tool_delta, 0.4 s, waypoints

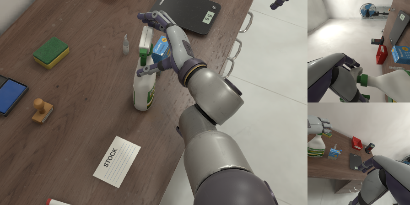R 361 542 577, 0 100 0, -59 0 81, 106, tips 16 -12 136, 28 115 137, 6 116 138, -18 116 134. L 11 613 538, -77 51 37, -13 45 -88, 106, tips 17 12 136, 28 -114 137, 6 -115 138, -18 -115 134. Camera 843, 4 85 53, 100 -5 0

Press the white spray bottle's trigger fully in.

L501498500500500500467t500482501i498517501m500520500r502520500
